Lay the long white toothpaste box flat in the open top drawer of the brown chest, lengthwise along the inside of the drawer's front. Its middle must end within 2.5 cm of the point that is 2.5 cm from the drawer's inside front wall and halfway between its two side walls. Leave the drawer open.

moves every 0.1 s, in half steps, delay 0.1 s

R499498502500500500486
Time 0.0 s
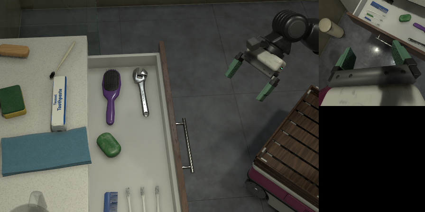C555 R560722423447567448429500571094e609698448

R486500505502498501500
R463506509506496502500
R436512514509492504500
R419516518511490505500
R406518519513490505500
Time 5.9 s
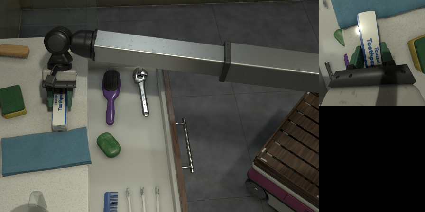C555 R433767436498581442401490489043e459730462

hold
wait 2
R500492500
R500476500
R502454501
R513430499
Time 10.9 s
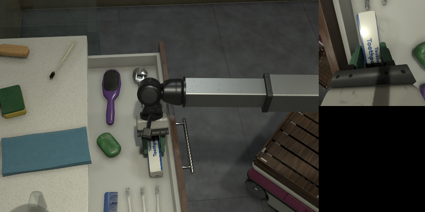C555 R505798417510582444401505490042e525757444

R501508502
R501510502
R500510500
R500496500
hold
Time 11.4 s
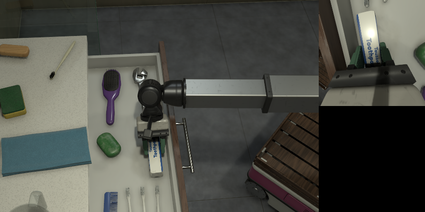C555 R505800417510582444401505489041e525759444

hold
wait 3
R501496502500500500512
hold
hold
hold
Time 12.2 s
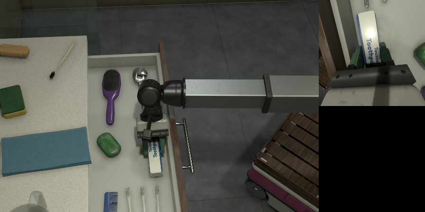C555 R505800417510582444401505490053e525759444

hold
hold
R499488502
R499474502
R498454501
R498438499
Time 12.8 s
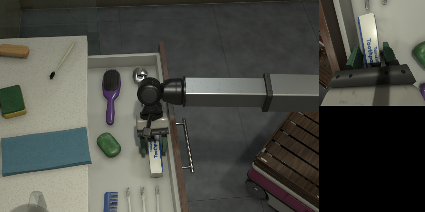C555 R504796417510582444401505490053e525755444

R497420503498500501500
R502410509497500503500
R507402520496500509500
R515404529496500515500
R522408537493500521500
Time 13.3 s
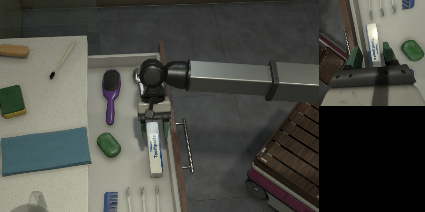C555 R505774421506581442401499490053e528736448

R523416539493500521500
R521426539493500521500
R517438531494500517500
R514452524495500513500
R510464519497500510500
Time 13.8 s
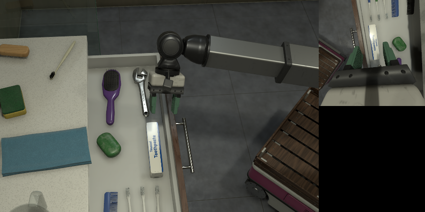C555 R510758428494578438402484490053e537724456

R507476512498500506500
hold
R501496502
hold
hold
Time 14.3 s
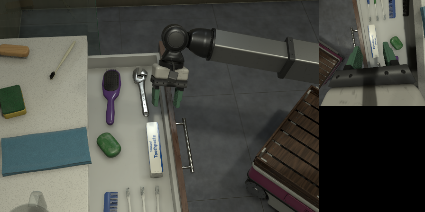C555 R511754430491577437402481490053e540720458

R501498502
hold
hold
hold
hold
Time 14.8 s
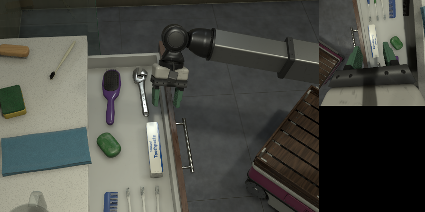C555 R511755430491577437402481490053e540721458

done
